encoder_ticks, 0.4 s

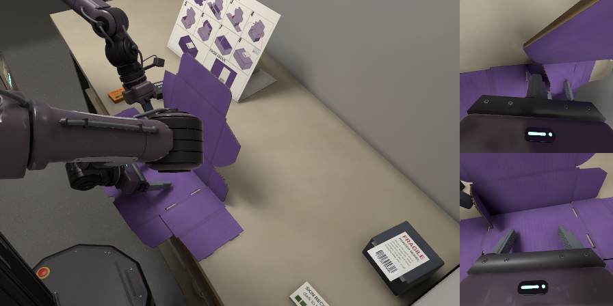R joints 65 4 -137 101 -30 -90 165, 364 -5 858, 84 6 -54, 7 -100 0, 90. L joints 63 60 -99 110 -36 -7 136, 412 127 907, 15 -49 -86, 10 -86 51, 0. Torso joints 851. Base. Camera 198 -618 1665, 35 55 -76, 87 -48 6
2784,2091,489,3194,1706,1019,3926,90,2770,2730,922,3301,1637,1970,3600,0,851,0,0,2048

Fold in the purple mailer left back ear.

2782,2091,487,3189,1705,1036,3925,90,2768,2611,940,3230,1616,1907,3641,0,851,0,0,2048
